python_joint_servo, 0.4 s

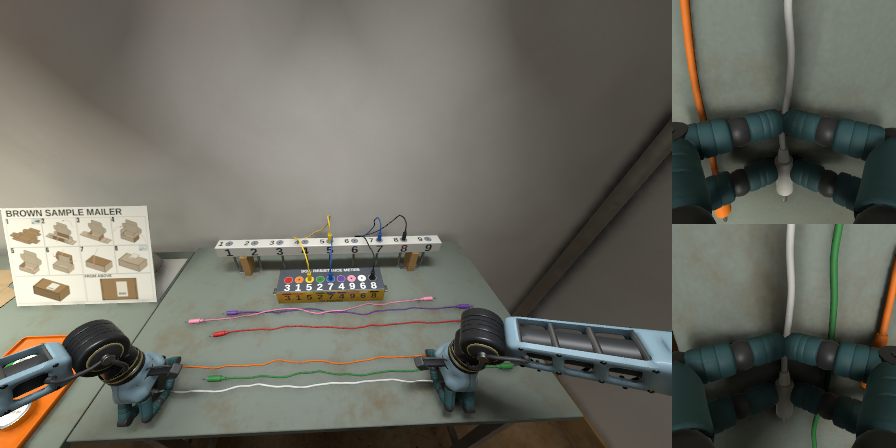R joints 89 72 -122 128 -111 63 -119, 331 -253 791, 0 4 -100, 100 0 0, 0, tips 19 -5 108, 19 7 108, -19 11 107, -19 -11 106. L joints 93 90 -123 119 -104 62 -148, 335 379 790, 0 -4 -100, -100 -1 0, 0, tips 19 6 107, 19 -7 107, -19 -11 106, -19 11 106. Torso joints 678. Base. Camera 138 -3 1394, 81 -3 -59, -3 -100 0
right.servo_j([1.552, 1.251, -2.127, 2.242, -1.938, 1.098, -2.071])
right.gripper.move(0.000)
right.move_thumb(0.019, -0.005, 0.108)
right.move_index(0.019, 0.007, 0.108)
right.move_middle(-0.019, 0.011, 0.107)
right.move_ring(-0.019, -0.011, 0.106)
left.servo_j([1.623, 1.579, -2.155, 2.084, -1.817, 1.090, -2.579])
left.gripper.move(0.000)
left.move_thumb(0.019, 0.006, 0.107)
left.move_index(0.019, -0.007, 0.107)
left.move_middle(-0.019, -0.011, 0.106)
left.move_ring(-0.019, 0.011, 0.106)
torso.move(0.678)
base.move(0.000, 0.000, 0.000)

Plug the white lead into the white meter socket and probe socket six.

right.servo_j([1.620, 1.308, -2.071, 2.312, -1.857, 1.194, -2.097])
right.gripper.move(0.001)
right.move_thumb(0.019, 0.003, 0.102)
right.move_index(0.019, -0.006, 0.098)
right.move_middle(-0.019, 0.000, 0.099)
right.move_ring(-0.019, 0.001, 0.099)
left.servo_j([1.668, 1.645, -2.073, 2.152, -1.771, 1.216, -2.598])
left.move_thumb(0.019, -0.002, 0.102)
left.move_index(0.019, 0.005, 0.098)
left.move_middle(-0.019, 0.000, 0.099)
left.move_ring(-0.019, 0.001, 0.099)
